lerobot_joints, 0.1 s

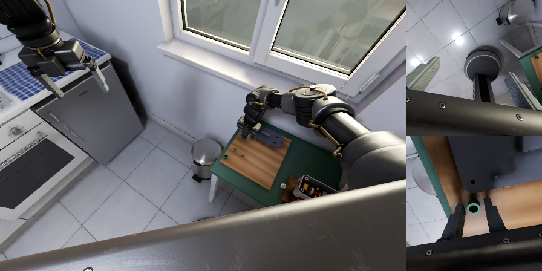R joints 65 24 -107 47 -55 1 -19, 576 -328 25, 0 0 -100, -69 -72 0, 33. L joints 127 29 -120 100 -74 30 157, 531 252 481, 0 0 -100, 0 -100 0, 110. Torso joints 896. Base. Camera 119 -13 799, 54 -10 -84, -18 -98 0
{"right_j1.pos": 65.4, "right_j2.pos": 23.7, "right_j3.pos": -107.2, "right_j4.pos": 47.3, "right_j5.pos": -55.0, "right_j6.pos": 0.9, "right_j7.pos": -19.0, "right_grip.pos": 30, "left_j1.pos": 126.9, "left_j2.pos": 29.0, "left_j3.pos": -119.8, "left_j4.pos": 100.0, "left_j5.pos": -74.5, "left_j6.pos": 29.6, "left_j7.pos": 156.6, "left_grip.pos": 100, "t1.pos": 896.0, "forward.pos": 0.0, "left.pos": 0.0, "turn_left.pos": 0.0}

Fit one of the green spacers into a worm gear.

{"right_j1.pos": 65.4, "right_j2.pos": 23.6, "right_j3.pos": -107.3, "right_j4.pos": 47.0, "right_j5.pos": -55.0, "right_j6.pos": 1.0, "right_j7.pos": -19.1, "right_grip.pos": 9, "left_j1.pos": 126.9, "left_j2.pos": 29.0, "left_j3.pos": -119.8, "left_j4.pos": 99.9, "left_j5.pos": -74.5, "left_j6.pos": 29.6, "left_j7.pos": 156.6, "left_grip.pos": 100, "t1.pos": 896.0, "forward.pos": 0.0, "left.pos": -0.1, "turn_left.pos": 0.0}
